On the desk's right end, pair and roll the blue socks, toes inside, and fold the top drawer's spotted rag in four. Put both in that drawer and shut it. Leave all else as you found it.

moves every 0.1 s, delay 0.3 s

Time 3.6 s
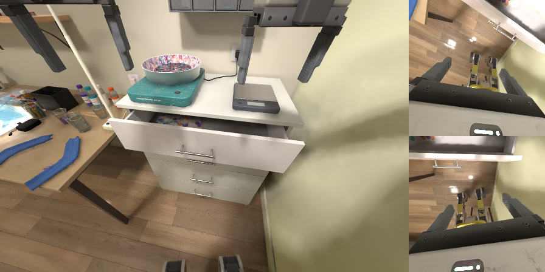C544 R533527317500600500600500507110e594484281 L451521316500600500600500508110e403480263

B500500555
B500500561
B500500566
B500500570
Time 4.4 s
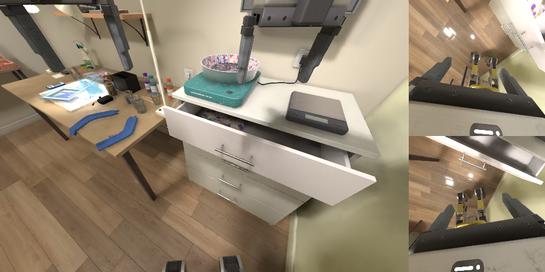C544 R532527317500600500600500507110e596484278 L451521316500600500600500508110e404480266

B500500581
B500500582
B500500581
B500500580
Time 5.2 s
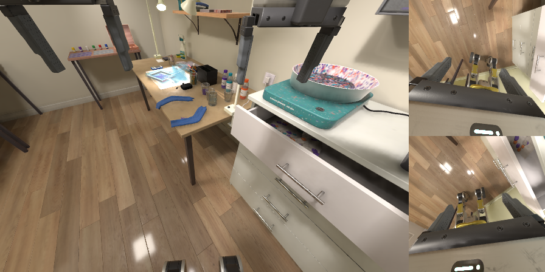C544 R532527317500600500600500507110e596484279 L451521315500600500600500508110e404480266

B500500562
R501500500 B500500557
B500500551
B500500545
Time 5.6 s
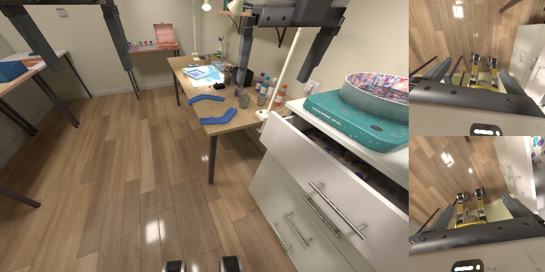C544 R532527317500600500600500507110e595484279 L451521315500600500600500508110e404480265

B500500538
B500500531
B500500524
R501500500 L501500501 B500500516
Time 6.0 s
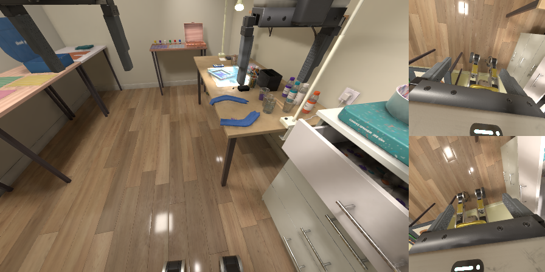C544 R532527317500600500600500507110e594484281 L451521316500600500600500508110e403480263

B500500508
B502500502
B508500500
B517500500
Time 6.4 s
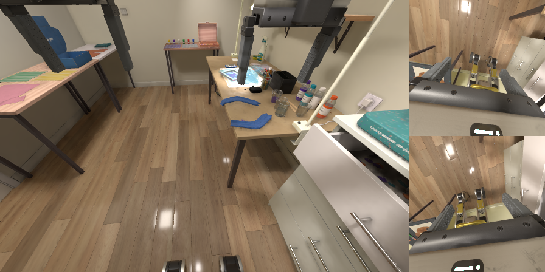C544 R533527317500600500600500507110e594484281 L451521316500600500600500508110e403480263

B526500501
B534500501
R500500501 L500500501 B541500501
B548500500
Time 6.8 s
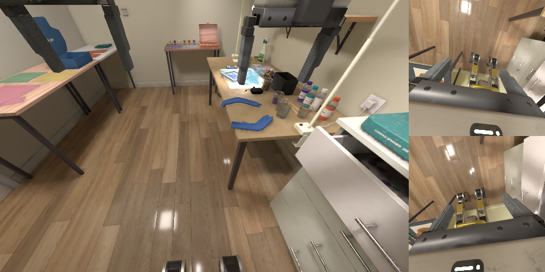C544 R533527317500600500600500507110e594484279 L451521316500600500600500508110e403480262

B554500500
B559500501
B563500501
B566500501
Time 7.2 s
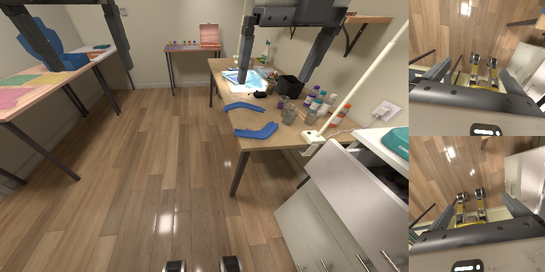C544 R533527317500600500600500507110e594484278 L451521316500600500600500508110e404480260

B568500501
B569500501
B568500501
B566500501
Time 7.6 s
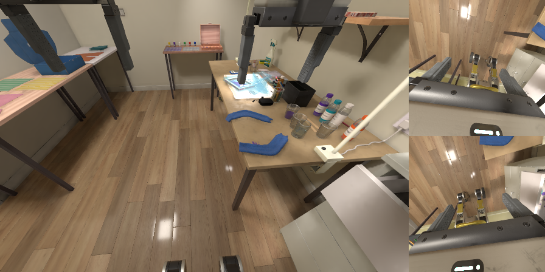C544 R533527317500600500600500507110e594484277 L451521316500600500600500508110e404480260

B564500501
B561500501
B556500501
B550500500
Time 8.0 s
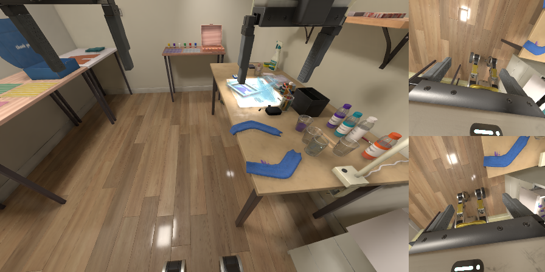C544 R533527317500600500600500507110e594484281 L451521316500600500600500508110e403480263

B543500500
B535500501
B528500501
B520500500
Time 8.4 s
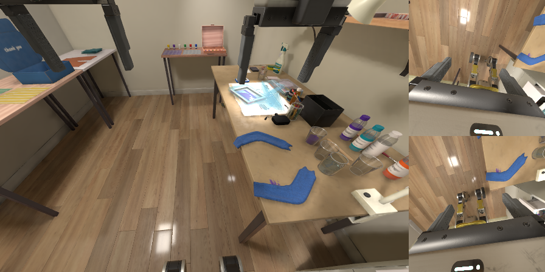C544 R533527317500600500600500507110e594484281 L451521316500600500600500508110e403480263

B511500500
hold
B501500500
hold
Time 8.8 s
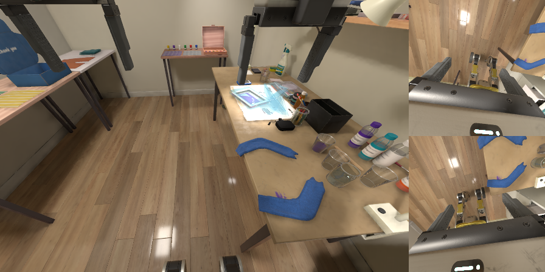C544 R533527317500600500600500507110e594484281 L451521316500600500600500508110e403480263

B503500500
B504500500
B505500500
B505500500
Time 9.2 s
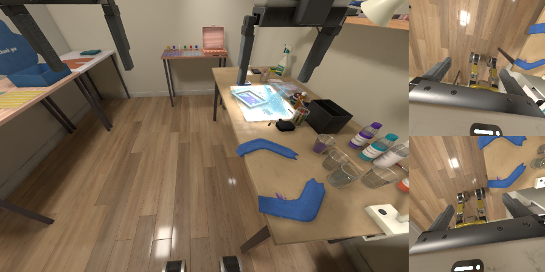C544 R533527317500600500600500507110e594484281 L451521316500600500600500508110e403480263

B506500500
B507500500
B508500500
B508500500
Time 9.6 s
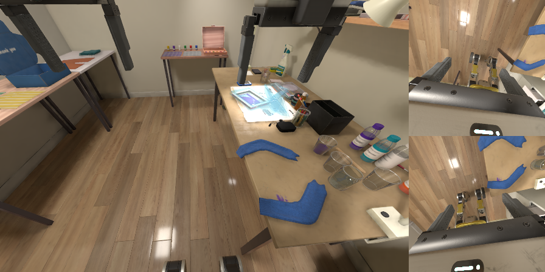C544 R533527317500600500600500507110e594484281 L451521316500600500600500508110e403480264

B508500500
B509500500
B510500500
B510500501
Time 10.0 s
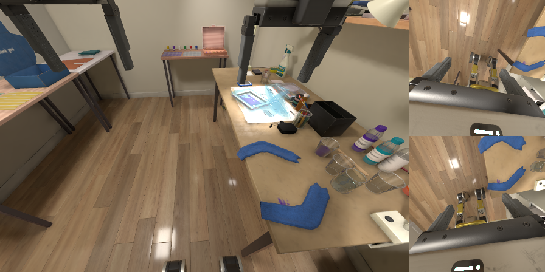C544 R533527317500600500600500507110e594484281 L451521316500600500600500508110e403480263

B510500501
B510500500
B511500500
B511500500
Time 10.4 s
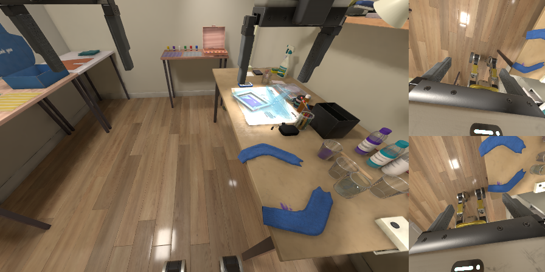C544 R533527317500600500600500507110e594484281 L451521316500600500600500508110e403480263

B510500500
B510500500
B510500500
B510500500
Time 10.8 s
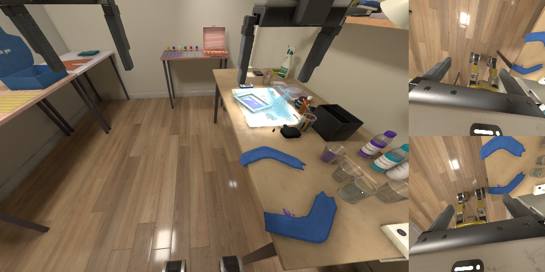C544 R533527317500600500600500507110e594484281 L451521316500600500600500508110e403480263

B510500500
B509500500
B509500500
B508500500
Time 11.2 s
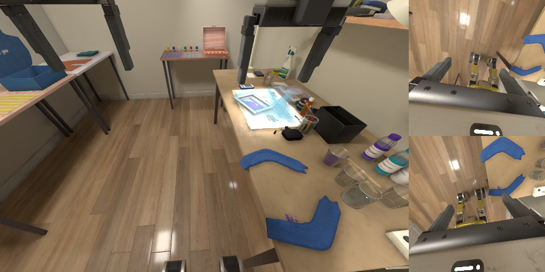C544 R533527317500600500600500507110e594484281 L451521316500600500600500508110e403480263

B507500500
B507500500
B506500500
B505500500
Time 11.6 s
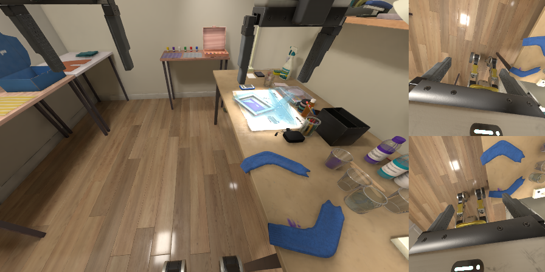C544 R533527317500600500600500507110e594484281 L451521316500600500600500508110e403480263

B504500500
B504500501
hold
B502500500
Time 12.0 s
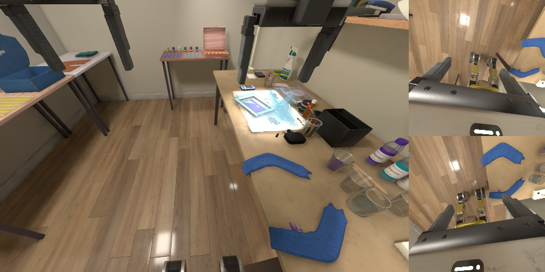C544 R533527317500600500600500507110e594484281 L451521316500600500600500508110e403480263

hold
hold
hold
hold
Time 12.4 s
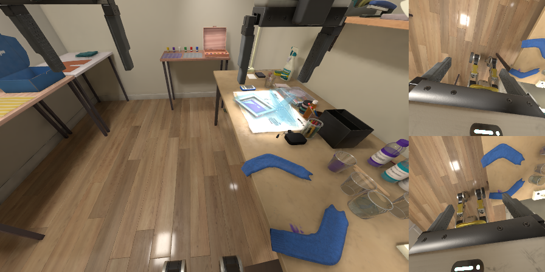C544 R533527317500600500600500507110e594484281 L451521316500600500600500508110e403480263

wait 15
B500500499
B500500495
B500500489
B500500482
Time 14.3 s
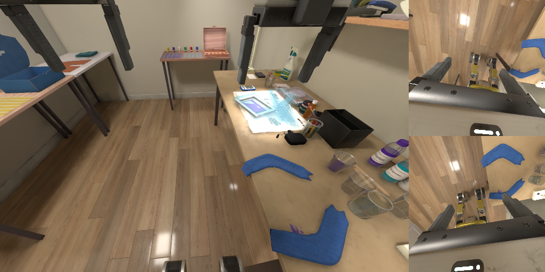C544 R533527317500600500600500507110e594484281 L451521316500600500600500508110e403480263

B500500474
B500500467
R501500500 L501500500 B500500461
B500500455
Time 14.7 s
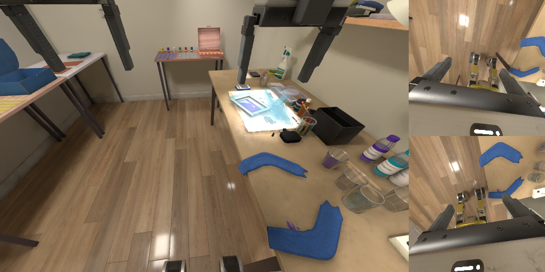C544 R533527317500600500600500507110e594484281 L451521316500600500600500508110e403480263

B500500449
B500500443
B500500438
L501500501 B500500434
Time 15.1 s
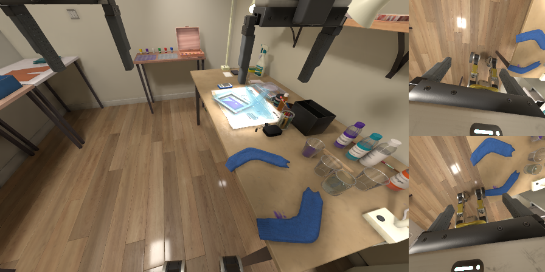C544 R533527317500600500600500507110e594484281 L451521316500600500600500508110e403480264

B500500430
R501500500 B500500426
B500500423
B500500421
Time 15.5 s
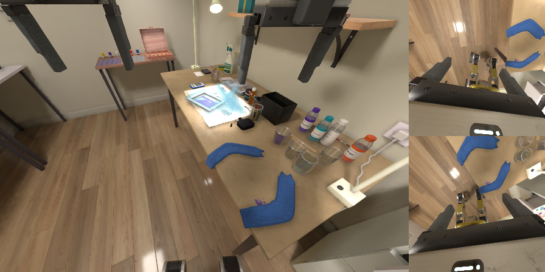C544 R533527317500600500600500507110e593484284 L452521316500600500600500508110e403480261

R500500499 B500500419
B500500418
B500500418
B500500418
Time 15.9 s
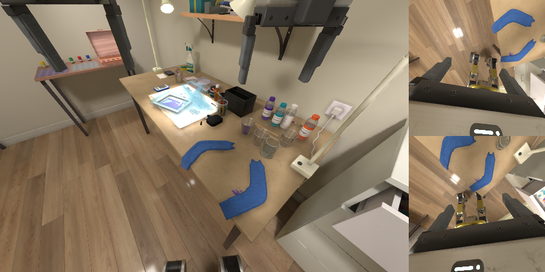C544 R533527317500600500600500507110e593484284 L452521316500600500600500508110e402480261

B500500419
B500500420
B500500422
B500500424
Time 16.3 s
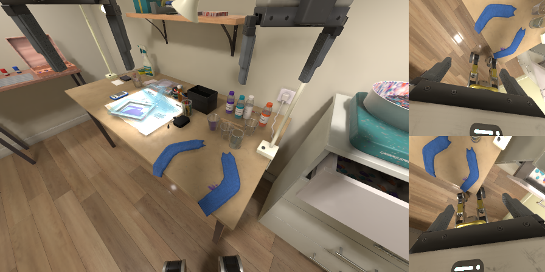C544 R533527317500600500600500507110e595484281 L452521316500600500600500508110e404480264

B500500428
B500500432
B500500436
B500500440
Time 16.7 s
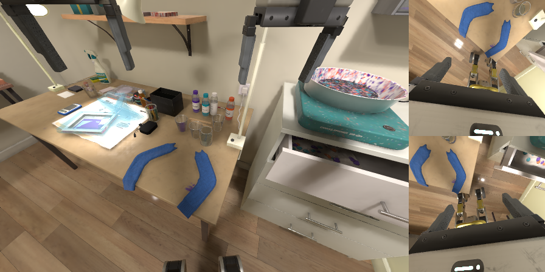C544 R533527317500600500600500507110e595484281 L452521316500600500600500508110e404480264

B500500446
R499500500 B500500452
L499500499 B500500458
B500500464
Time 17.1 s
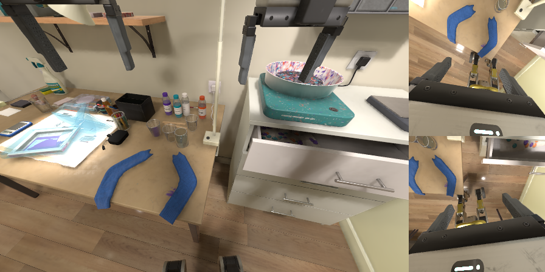C544 R533527317500600500600500507110e595484281 L452521316500600500600500508110e404480264

B500500470
B500500477
B500500484
R499500501 L499500500 B500500492
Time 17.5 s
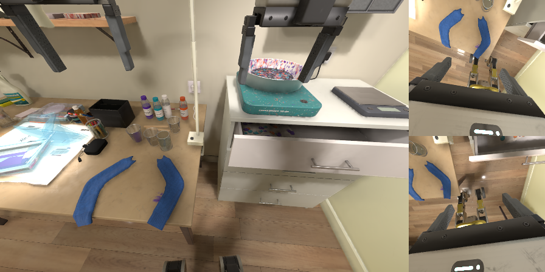C544 R533527317500600500600500507110e594484281 L451521316500600500600500508110e403480264

hold
L499500500
hold
hold
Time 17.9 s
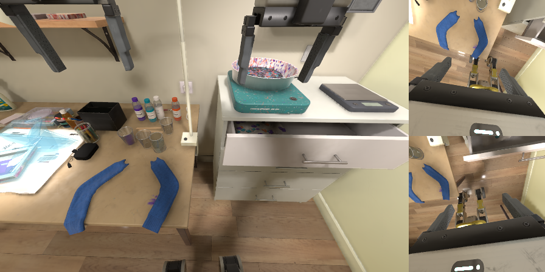C544 R533527317500600500600500507110e594484281 L451521316500600500600500508110e403480264

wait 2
L502502500500498499500
L505504501500496497500
L508505501499495495500
L510506501498493493500
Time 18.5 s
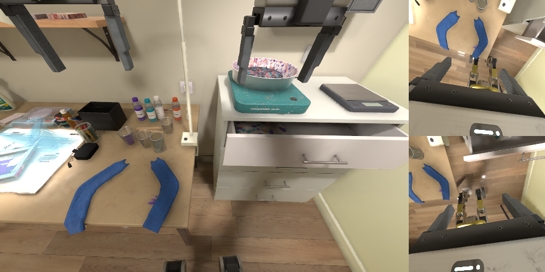C544 R533527317500600500600500507110e594484281 L452521316501600500600499510110e403480264

L512508501498490492500
L515509501498488490500
L518510501497486489500
L520510501495484487500
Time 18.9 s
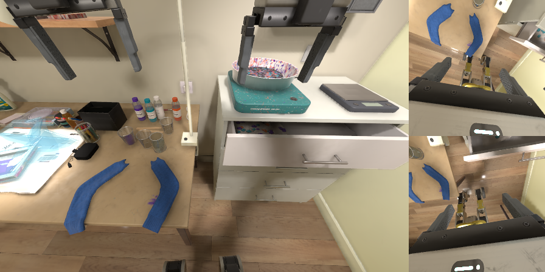C544 R533527317500600500600500507110e594484281 L457525316512599499597488522110e402481265

L522509502493481485500
L523508502491479484500
L525507502489477484500
L526506502487474483500
